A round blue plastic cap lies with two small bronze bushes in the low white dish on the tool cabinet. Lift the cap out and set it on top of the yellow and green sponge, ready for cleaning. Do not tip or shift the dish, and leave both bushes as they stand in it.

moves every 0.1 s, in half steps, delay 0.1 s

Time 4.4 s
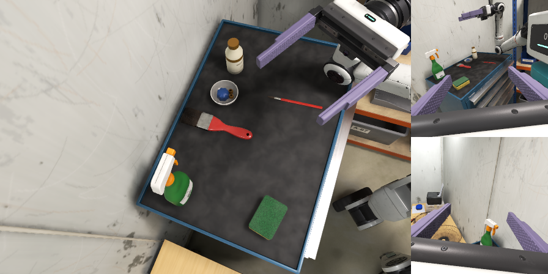C567 R522605310420507441441502581128e573673365 L576642207469516594595503531128e659673134

hold
R494510508501502496500
R483526522504506488500
R471544538507510480500
R463560552509514474483
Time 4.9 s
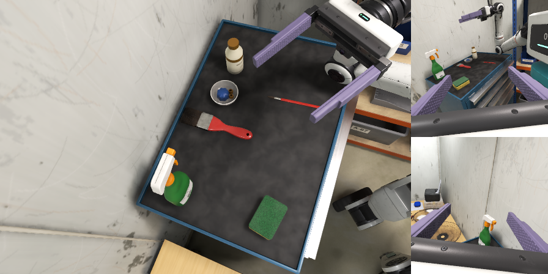C567 R518610314418515445445504583128e574673366 L576642207469516594595503531128e659673134

R458568559512516471500
R457572560513516470465
R458574559511516468500
R460574560511518468482e526484529
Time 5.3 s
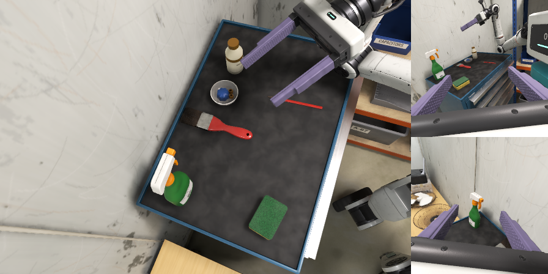C567 R510623325418535455454508589093e577673369 L576642207469516594595503531128e659673134

R461574561511518468500e529478534
R463574560513516470482e522478527
R463576560513516470500e513480520
R464576558510518470483
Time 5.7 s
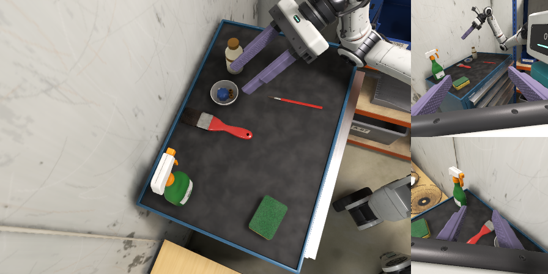C567 R502640339424557468468509594058e582669375 L576642207469516594595503531128e659673134

R466578555510518470500
R469578554513516470500
R470580553513516470500
R471580548513518470500
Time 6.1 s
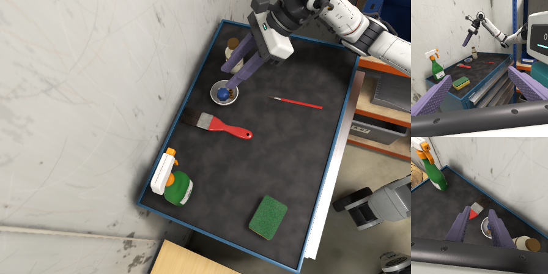C567 R494659352439578484483507598041e584661379 L576642207469516594595503531128e659673134

R475582544512518471500
R481582538510516473500
R488574529507512478500
R492556517505508486500
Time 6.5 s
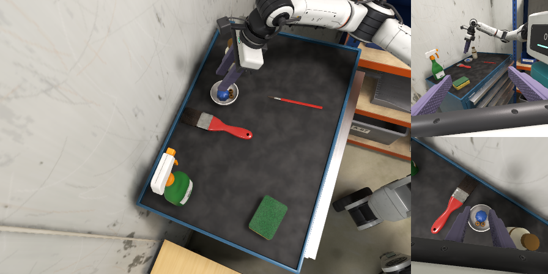C567 R490677361456590497496501600041e583652381 L576642207469516594595503531128e659673134

R496534505
R500512500
R501502498500500500500
hold
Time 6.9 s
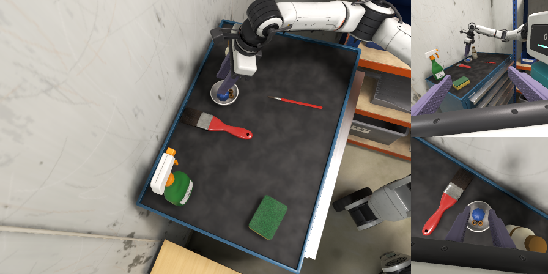C567 R489682361458591499497500600041e583652381 L576642207469516594595503531128e659673134

hold
R500502500
R502518501500498500500
R503534502500494500500
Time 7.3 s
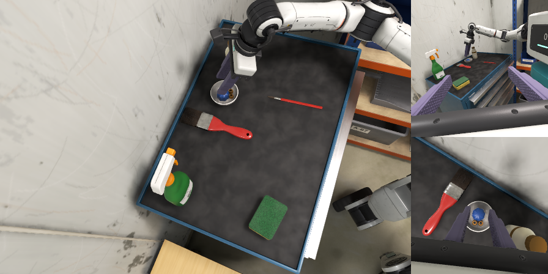C567 R489683362458591499497500600041e583653381 L576642207469516594595503531128e659673134

R503542502500494500500
R502540501500496500500
R500534500
R500526500
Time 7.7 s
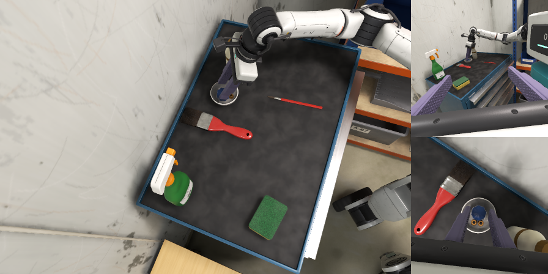C567 R490691362458591497494500600041e585658381 L576642207469516594595503531128e659673134

R500522500
R500516500e504518495
R500508500
hold
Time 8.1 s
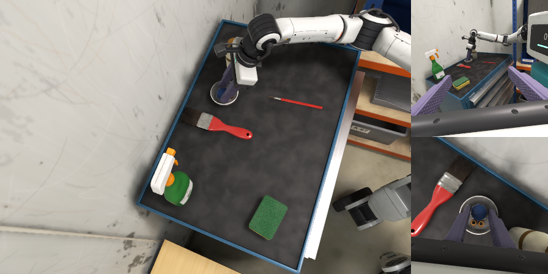C567 R490695362458591497494500600041e586662380 L576642207469516594595503531128e659673134

hold
R500500500500500500497
hold
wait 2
R500500500500500500497
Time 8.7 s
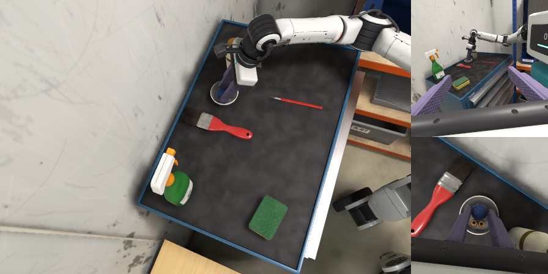C567 R490695362458591497494500600038e586662380 L576642207469516594595503531128e659673134

hold
R500500500500500500497
hold
R500500500500500500497
hold
R500500500500500500497
hold
R500500500500500500497
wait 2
R500490500
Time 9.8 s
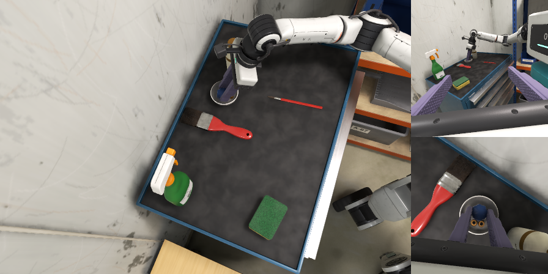C567 R490695362458591497494500600033e586662380 L576642207469516594595503531128e659673134

R500480500
R500470500
R498464499
R500454493
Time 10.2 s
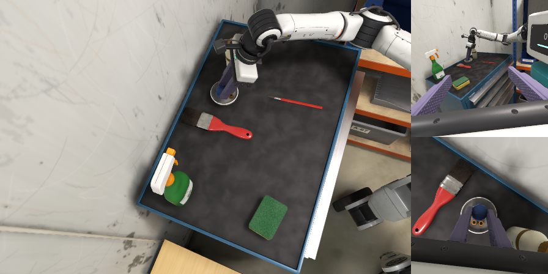C567 R490690362458591497494500600033e585659380 L576642207469516594595503531128e659673134

R504450485
R507458480
R508474476
R505488484
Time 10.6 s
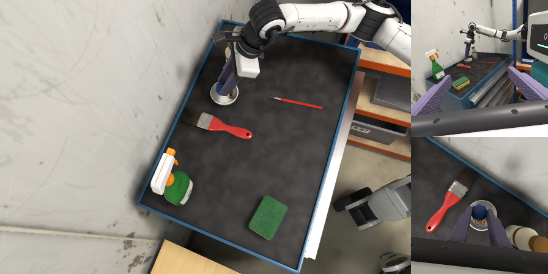C567 R491681358458591497494500600033e583652381 L576642207469516594595503531128e659673134

hold
hold
hold
R503498482500498500500
R512494461
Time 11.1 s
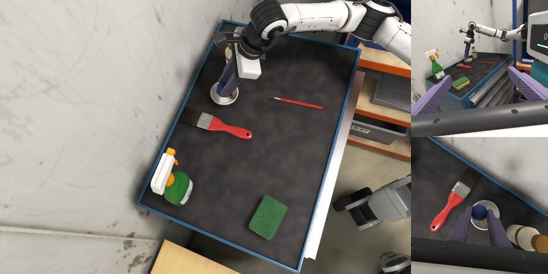C567 R491680357458591497494500600033e583651381 L576642207469516594595503531128e659673134

R520490437500496500500e489508492
R525488416500492500500
R526488402500490500500
R530488397500488500500
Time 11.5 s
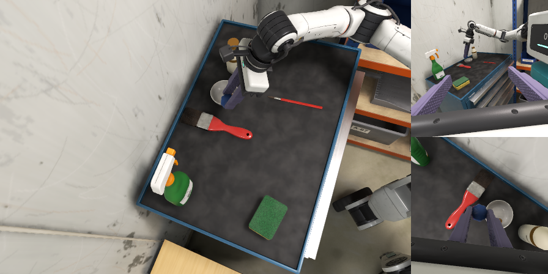C567 R496678342458591496489500599033e579653378 L576642207469516594595503531128e659673134

R531488396498486499500e461514468
R531490396498486499500e460502467
R529490394498486499500e463492472
R529492394497486500500e463488470
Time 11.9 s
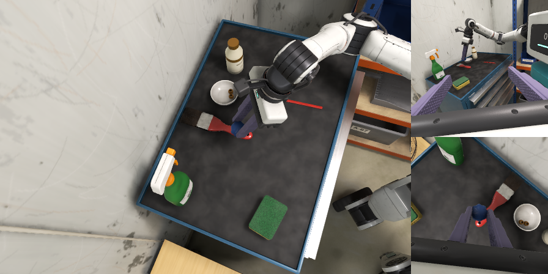C567 R502675319459591492480499598033e570654371 L576642207469516594595503531128e659673134

R531494396498486499500e457490460
R531498396498484499500e458490459
R531500396498486499500e458486453
R531502396498488499500e457484447
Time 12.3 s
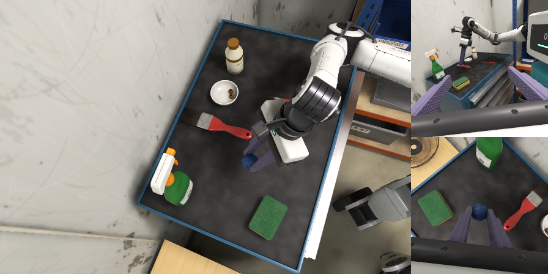C567 R508674299460591488470500596033e563652364 L576642207469516594595503531128e659673134

R530510397499488502500e461490446
R528522403499490502500e467494450
R523538427498492499500e479498464
R516550452498494499500e491512478
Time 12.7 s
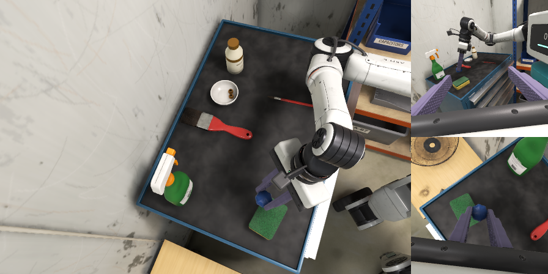C567 R514677276461591485463499593033e554650352 L576642207469516594595503531128e659673134

R508548476e501518496
R502540491
R500528500
R502518501
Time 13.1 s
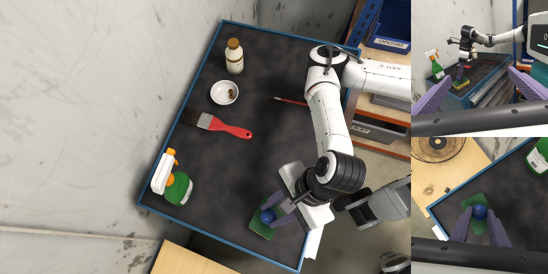C567 R517688270462591483460500592033e554653350 L576642207469516594595503531128e659673134

R500508500
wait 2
R499500502500500500537
hold
R500500500
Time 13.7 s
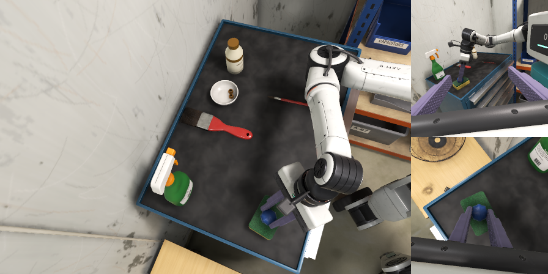C567 R517689270462591483460500592033e554654351 L576642207469516594595503531128e659673134

hold
hold
hold
R500498500
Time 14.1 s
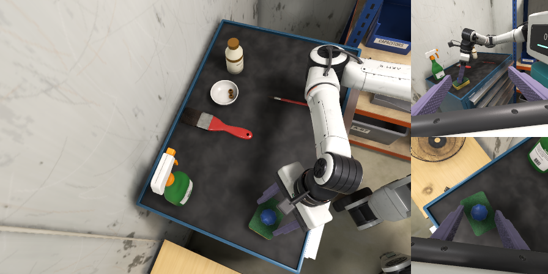C567 R517689270462591483460500592070e554654351 L576642207469516594595503531128e659673134

R500484500
R502466501
R508444503
R514428505
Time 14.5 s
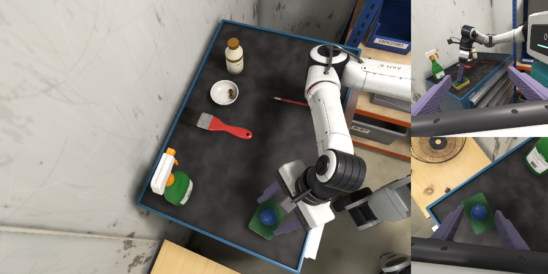C567 R517682270462591483460500592070e553651350 L576642207469516594595503531128e659673134

R521420508e492444497
R524422511e499426512
R524438511e503436512 Le500500500
R518458509e506454509
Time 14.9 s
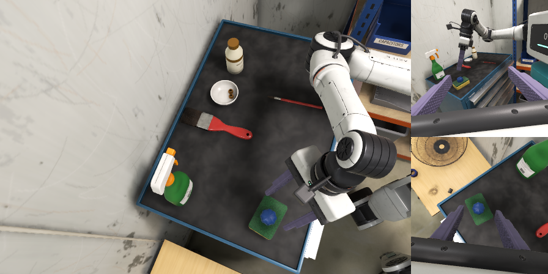C567 R521667272461591483460500592070e552641350 L576642207469516594595503531128e659673134

R509480504
hold
hold
hold
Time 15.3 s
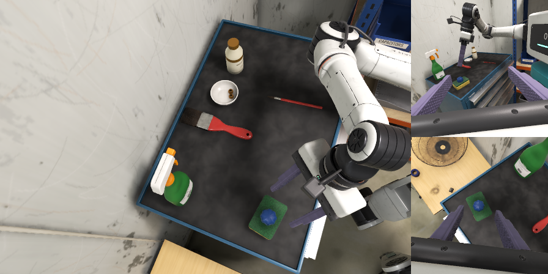C567 R523663273462591483460500592070e553635351 L576642207469516594595503531128e659673134

hold
hold
R500500500
hold
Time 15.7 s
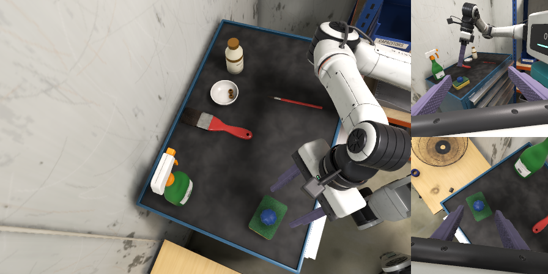C567 R523663273462591483460500592070e553635351 L576642207469516594595503531128e659673134

hold
hold
hold
hold
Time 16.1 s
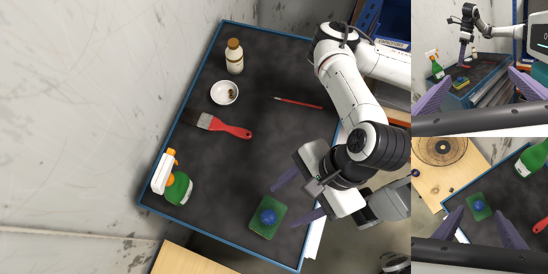C567 R523663273462591483460500592070e553635351 L576642207469516594595503531128e659673134

done
